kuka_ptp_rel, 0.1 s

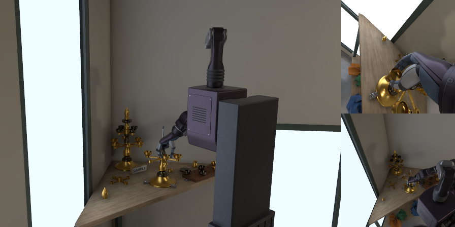R joints 65 56 -89 132 43 -55 40, 392 -82 167, 0 -1 -100, 71 71 0, 30, tips 12 18 104, 20 61 105, 5 61 105, -8 35 47, -18 35 43. Torso joints 804. Base. Camera -805 1033 704, 71 -68 -20, -69 -73 2

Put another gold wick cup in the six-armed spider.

PTP_REL {A1 -0.20, A2 0.03, A3 -0.05, A4 -0.07, A5 -0.22, A6 0.13, A7 -0.01}
GRIP(15.1)
